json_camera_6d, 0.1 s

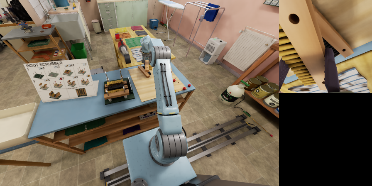R 53 -270 901, 0 62 79, -100 -2 1, 59. Base. Head -19 52. Camera 665, 0 -62 -78
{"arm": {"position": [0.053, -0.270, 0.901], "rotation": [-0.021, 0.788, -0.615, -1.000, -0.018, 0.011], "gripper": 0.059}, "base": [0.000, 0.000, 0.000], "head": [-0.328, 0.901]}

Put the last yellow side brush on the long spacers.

{"arm": {"position": [0.004, -0.269, 0.876], "rotation": [-0.237, 0.761, -0.604, -0.972, -0.187, 0.146], "gripper": 0.049}, "base": [0.000, 0.000, 0.000], "head": [-0.329, 0.900]}
